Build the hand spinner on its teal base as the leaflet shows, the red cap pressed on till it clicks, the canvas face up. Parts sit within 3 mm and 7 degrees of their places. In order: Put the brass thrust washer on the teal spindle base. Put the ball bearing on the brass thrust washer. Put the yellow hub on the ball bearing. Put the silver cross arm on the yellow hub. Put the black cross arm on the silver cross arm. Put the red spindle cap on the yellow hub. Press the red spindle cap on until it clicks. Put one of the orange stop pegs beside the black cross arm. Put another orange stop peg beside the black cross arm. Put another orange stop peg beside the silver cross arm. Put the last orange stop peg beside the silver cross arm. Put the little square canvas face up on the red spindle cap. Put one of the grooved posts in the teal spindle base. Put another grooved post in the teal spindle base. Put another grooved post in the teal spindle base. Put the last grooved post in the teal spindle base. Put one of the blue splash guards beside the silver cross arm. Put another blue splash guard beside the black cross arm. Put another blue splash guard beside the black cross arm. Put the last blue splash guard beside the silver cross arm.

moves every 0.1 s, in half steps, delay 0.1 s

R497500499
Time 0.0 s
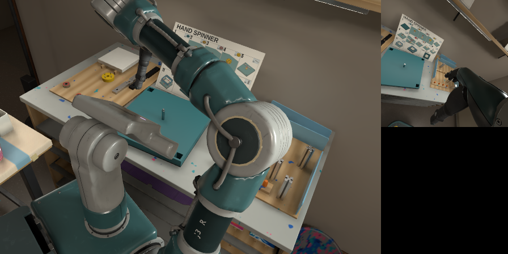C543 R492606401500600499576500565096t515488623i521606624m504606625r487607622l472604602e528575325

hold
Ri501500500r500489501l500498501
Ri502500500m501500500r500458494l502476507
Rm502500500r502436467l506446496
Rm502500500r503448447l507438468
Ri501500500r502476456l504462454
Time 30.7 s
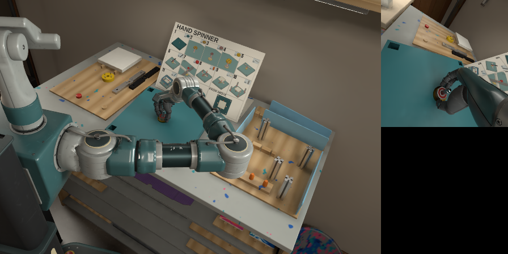C543 R492703476498600497443502582037t515519625i524572626m506570625r490542557l478540552e541652385

Rt500489499m500513499r500499507
Rt500494499m500503500r500499505l500500502
Rm500497501r500498503
Rr500500502l500500502
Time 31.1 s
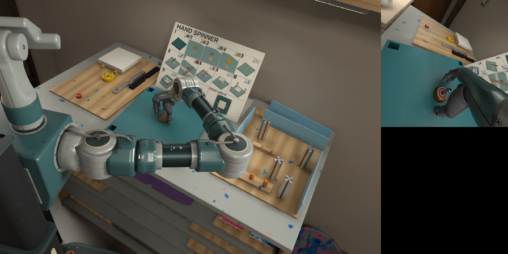C543 R492703477498600496443502582069t515505624i524588626m506591625r490541564l479539556e541652385

R497494499r500500501
R497484499l500500502
R497470497
R497450497
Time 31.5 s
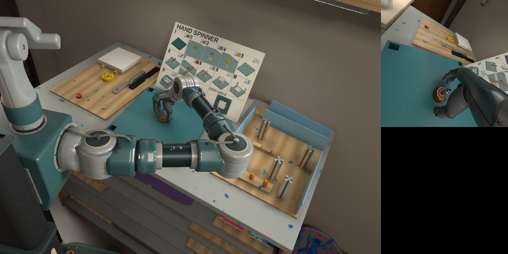C543 R492702477498600496443502582068t515505624i524588626m506589625r490540566l478539558e541652385

R494436501
R479436518500498500500e496482526
R461448537500496500500e493482553
R441464559502494499500e486482578
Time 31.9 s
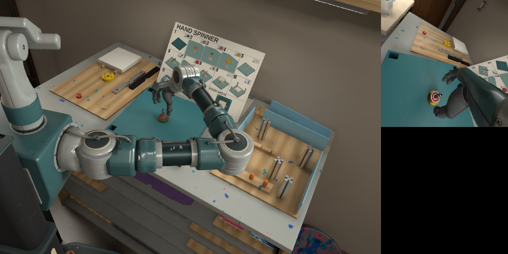C543 R490690478498600497443501582068t515505624i524588626m506589625r490540566l478539559e541649387

R427476573502494499500
R422486580502494499500
R421494578502494499500
R423498578502494499500
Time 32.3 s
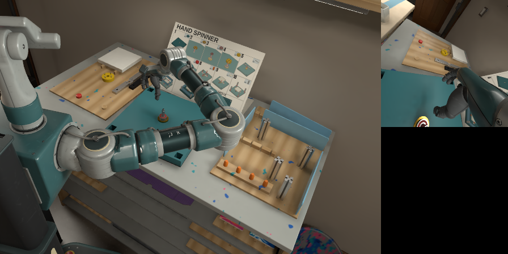C543 R477685492498600497440501580068t515505624i524588626m506589625r490540566l478539559e536646407

R421500578502494499500e451494592
R421504578502492499500e445496588
R421508578504492498500e438496584
R423512578504494498500
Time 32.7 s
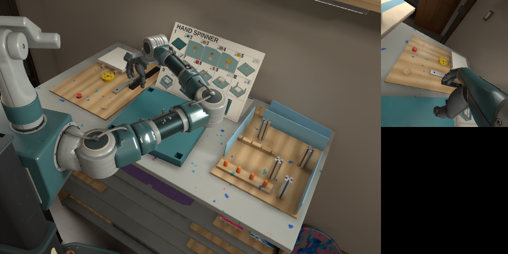C543 R461685509499600497436501577068t515505624i524588626m506589625r490540566l478539559e526645427

R423514578504494500500
R423518578503494501500
R424522577502494499500
R424528575504494498500
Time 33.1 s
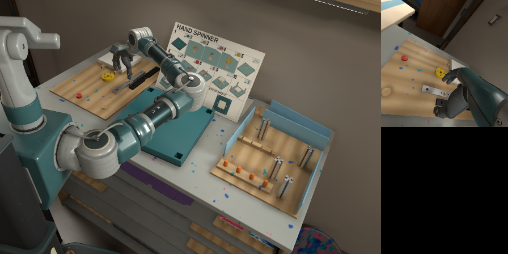C543 R445688526499600498432501573068t515505624i524588626m506589626r490540566l478539559e510646444

R427532573504494498500e404518555
R435542566502494499500e404522549
R447548554502496499500e413528536
R468546532e443530520
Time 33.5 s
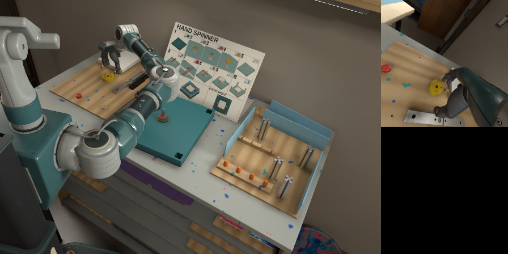C543 R430695542500600499429501570068t515505624i524588626m506589626r490540566l478539559e490650456

R488536512e476522506
R500518500
hold
R499498498502498499500
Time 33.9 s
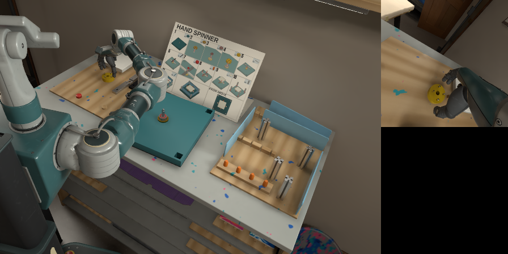C543 R426703546500600499428500569068t515505624i524588626m506589626r490540566l478539559e483654459

R497500499
hold
hold
R495506498
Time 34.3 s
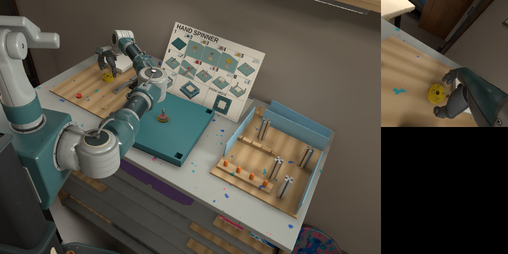C543 R426703546500600500427500569068t515505624i524588626m506589626r490540566l478539559e483654459

R493516499500502500500
R493528499
R495534498
R495530498
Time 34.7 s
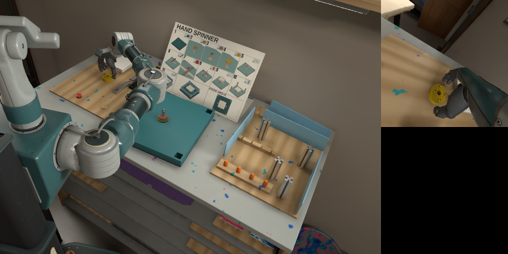C543 R425706547500600500428500569068t515505624i524588626m506589626r490540566l478539559e482656459

R497520497
hold
hold
hold
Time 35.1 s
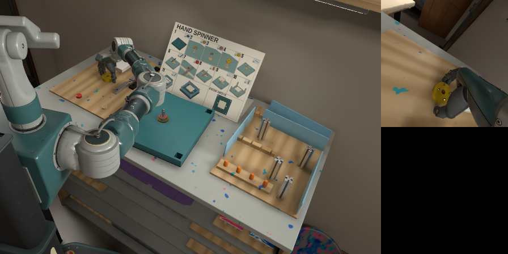C543 R425711547500600500428500569068t515505624i524588626m506589626r490540566l478539559e482658459

R497500499
Rt500504501i500499500m500497500
Rt500506501i500497500m500495500
Rt500505500m500495500
Ri500497500m500495500
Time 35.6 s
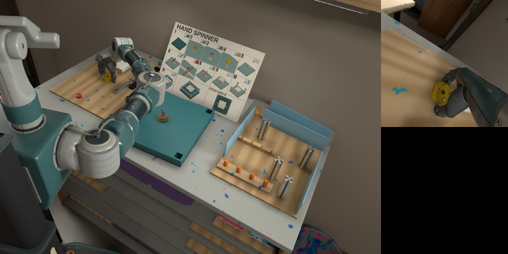C543 R425711547500600500428500569064t515508625i524587626m506586626r490540566l478539559e482658459

Rt500502500i500497500m500495500
Rt500504500i500497500m500495500
Ri500496500m500495500
Rt500504500i500496500m500495500
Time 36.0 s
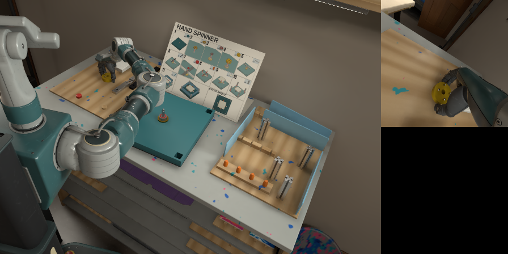C543 R425711547500600500428500569056t515511625i524583626m506580626r490540566l478539559e482658459

Rt500504500i500496500m500495500
Rt500499500i500495500m500499500
Ri500494500
Rt500504499i500498499m500497499
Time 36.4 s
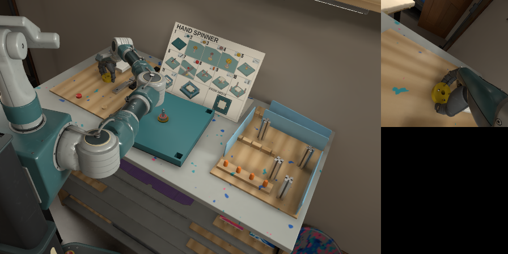C543 R425711547500600500428500569050t515512625i524578626m506577626r490540566l478539559e482658459

Rt501513499i499497499m500494499r500500498l501500498
Rt501520498i499494499m500492498r500500497
R498496496t501519497i499493499m500492498l501501497
R500486496t501519497i499491499m500490498r500500497
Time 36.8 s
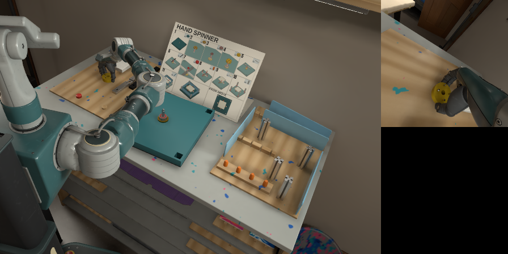C543 R425711547500600500428500569048t515515625i524578625m506576625r490540564l479539557e482658459

R505472491i499490499r500500497l501500498
R519456474501498502500m500489497r500500497l500500498
R539444454r500500497l500500498e569472474
R558442438e587468464
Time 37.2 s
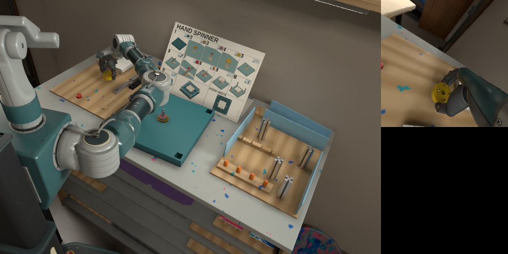C543 R428704543499600500427499569047t515515624i524578626m506576626r490540561l479540555e486656457

R565448430r500501497l500501498e591472454
R569456424498498501500e588478446
R571460423
R572466420i499491499r499501498l500501498
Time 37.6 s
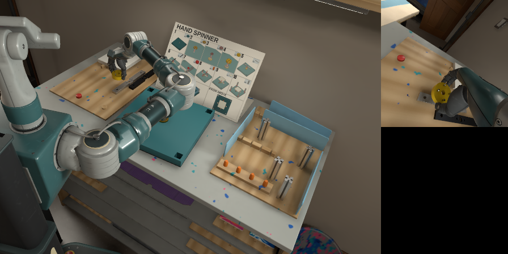C543 R442694529499600500427499568047t515515624i524578626m506576625r491541558l479541552e505650447

R572466420498498501500
R572470420497496499500
R572472420r500502499e564494422
R574476420e560494417
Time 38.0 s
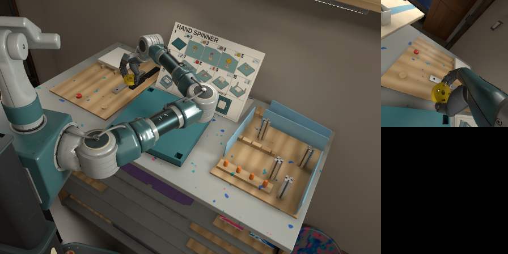C543 R458688512499600500426499567047t515515624i524578626m506576625r490542556l478542551e522648432

R576478419500498500500e556496410
R576482419
R576484419498498501500
R573490418498496501500
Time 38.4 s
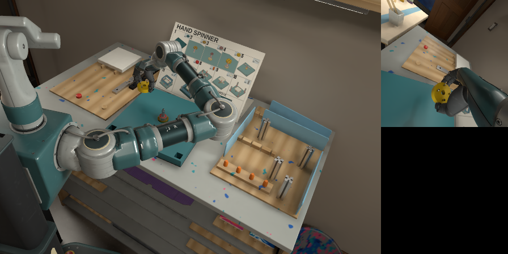C543 R474684496499600501425499567047t515515624i524578626m506576625r490543556l478542551e533647414

R574496420
R568508426
R560520437497498499500
R535526461
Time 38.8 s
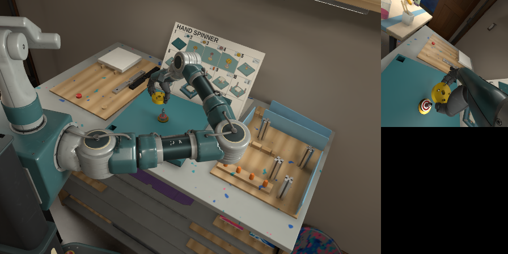C543 R489684480499600500424499565047t515515624i524578626m506576625r490543556l478542551e540649394

R514526483
R500518496
hold
hold
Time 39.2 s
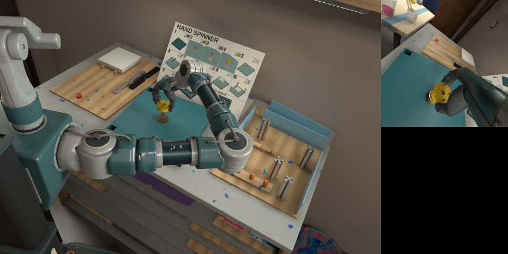C543 R492689476499600499424500565047t515515624i524578626m506576625r490543556l478542551e541651387

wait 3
R497502499
R496506500501502497500
R496508500
R496508500
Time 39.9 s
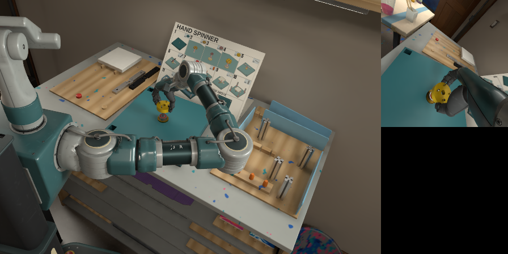C543 R492690476500600500424500565047t515515624i524578626m506576625r490543556l478542551e541651387

R496508500
R496510500
R497510499
R498510496
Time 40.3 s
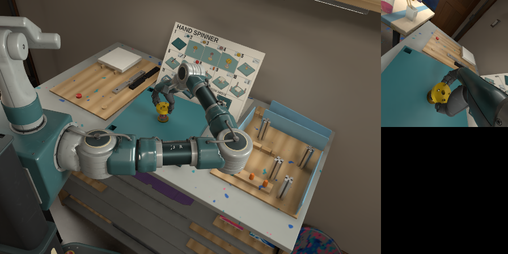C543 R492692477500600500424500566047t515515624i524578626m506576625r490543556l478542551e541651387

R498510496
R497510499
R497510499
R497510499
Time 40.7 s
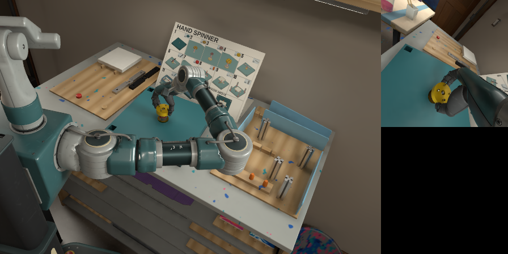C543 R492694476500600500424500566047t515515624i524578626m506576625r490543556l478542551e541652387

R497510499
R497510499
R499510498
R498510496
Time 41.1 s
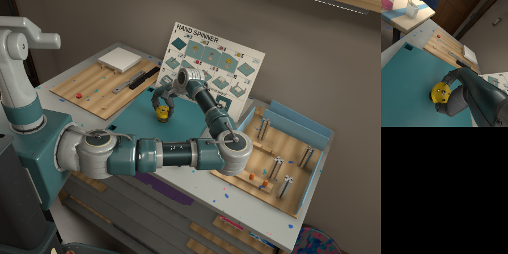C543 R492697477500600500424500566047t515515624i524578626m506576625r490543556l478542551e541652387

R497510499
R497510499
R497508499
R497506497
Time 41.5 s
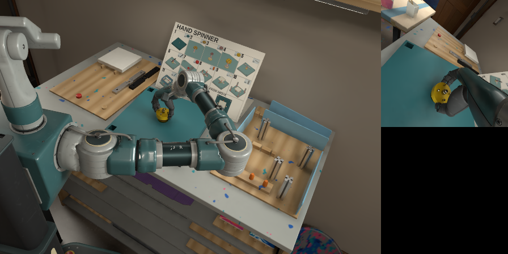C543 R492699477500600500424500566047t515515624i524578626m506576625r490543556l478542551e541653387

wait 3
Rt500509499i500496500m500495499
Rt501500500i500499500m500499500
Rt500499500i500501500m500501500
Rt500499500i500502500m500502500
R499500498t500499500i500502500m500502500
Rt500498500i500503500m500503500
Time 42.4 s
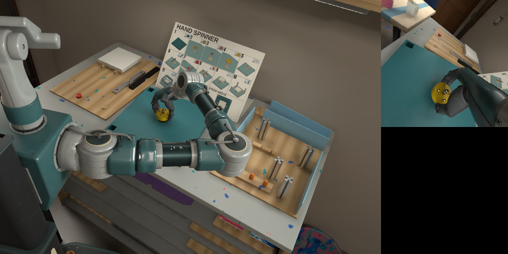C543 R492700476500600500424500566052t515512624i524580626m506578626r490543556l478542551e541653387

Rt500492500i500507500m500509500r500498504l500499503
Rt500494500
Rt500496500r500498507l501498506
Rl500499503
Rr500500504
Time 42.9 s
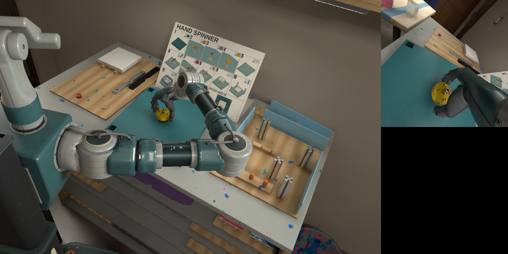C543 R492700476500600500424500566065t515506625i524586626m506586626r490541560l478540554e541653387

R497498499r500500502l500500502
R497490499t500501500r500500502
R497480499r500500502
R496464500l500500502e501488502
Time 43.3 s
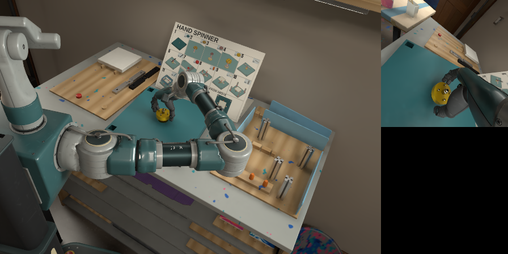C543 R492699476500600500424500566066t515506625i524587626m506587626r490541564l478540557e541653387

R491448504e501484508
R478444519l501500501e497486528
R457454541500496500500e490490557
R439468560500494500500e482488582
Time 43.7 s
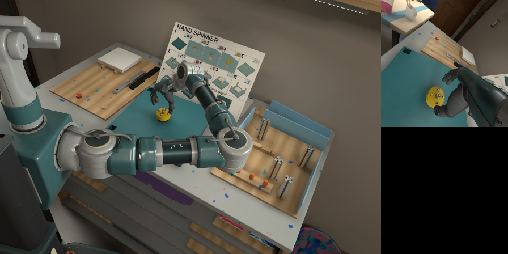C543 R490690478500600500425500566065t515507624i524587626m506587626r490541566l478539559e541650389

R428482571500494500500
R424492575500494500500
R424500575500492500500
R423508573502492499500
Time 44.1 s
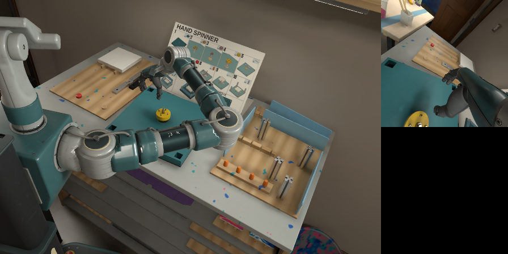C543 R479686490500600499422500563065t515507624i524587626m506587626r490541566l479540559e536648409

R425512572503494501500
R425516572503494501500e448502580
R426520574502494499500
R427526572502494499500
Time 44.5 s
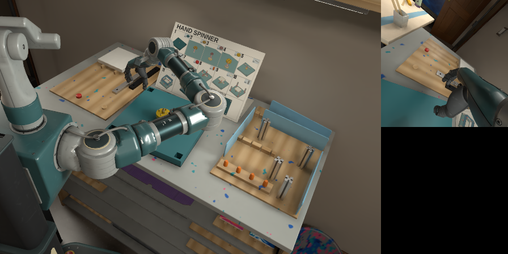C543 R461688508499600499418500558065t515507624i524587626m506587626r490541566l479540559e525649428

R428536569500494500500
R436544563501494502500
R445552553503494501500
R463548536
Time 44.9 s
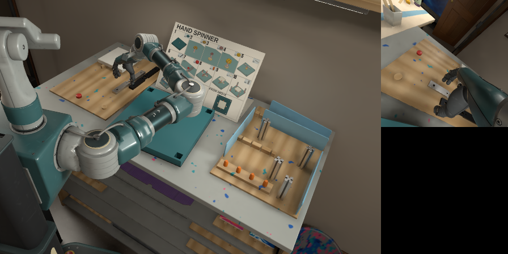C543 R447696523499600499416500554065t515507625i524587626m506587626r490541566l479540559e511652443

R481538517e477514517
R495524502502500499500
hold
hold
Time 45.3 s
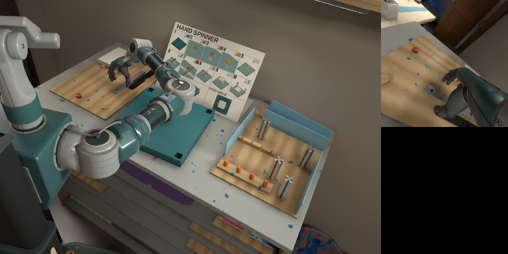C543 R442704528499600500415500553065t515507625i524587626m506587626r490541566l479540559e505656447

hold
R496508500t500502500i500499500m500497500
R493518499499498498500t500508500i500494500m500492500
R493526499t500511500i500490500m500488500
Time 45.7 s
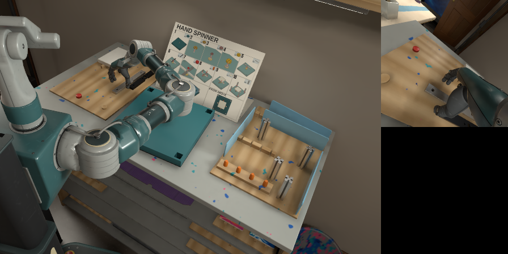C543 R442706528499600500415500552063t515508625i524586626m506585626r490541566l479540559e505656447

R495526498t500511500i500490500m500489500
R498522496t500504500i500495500m500494500
R498514496t500503500i500494500m500497500
Rt500503500
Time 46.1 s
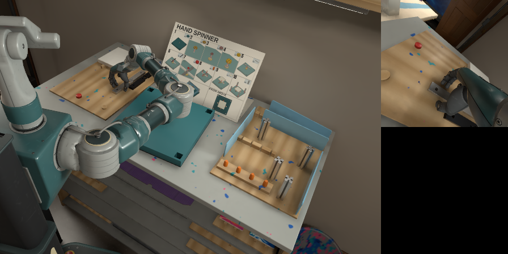C543 R441711528500600499414500552042t515518625i524576626m506574626r490541566l479540559e504659448

R497502499t500503499i500496499m500497499
Rt501511498i499494498m500494498r500500498l500500498
Rt501515497i499492498m500492498r500500497
Rt501511498i499494499l500500497
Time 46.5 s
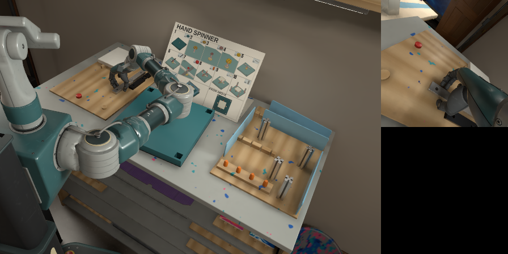C543 R441711528500600499414500552030t515524624i523570624m506569624r490541565l479540558e504659448

Rt500506499i500496500m500495500r500500497
Rt500504499i500496500m500495499r500500497l501501498
Rt500505499l501501498
R498500496t500506499r500500497l500501498
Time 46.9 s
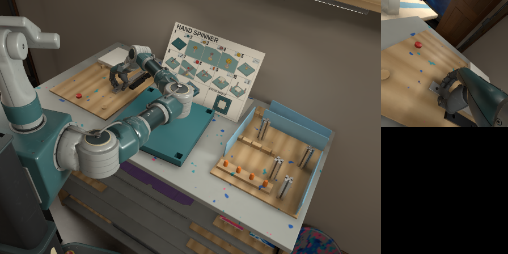C543 R441711528500600499414500552021t516530623i523566624m506565624r490541561l479540555e504659448

R494500492i500497500m500495499l500500498
R491500484t500507499r500501497l500500498
R485498476i500496499l500501498
R481498471t501508498m499495499r500501498
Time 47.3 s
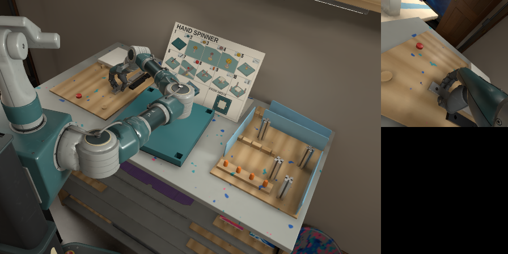C543 R440711527500600500415500552020t515529623i523565625m507565625r490541558l479541553e505659447

R482498473t501509498m499494499r499501498l500501499
R487498480
R493498490
hold
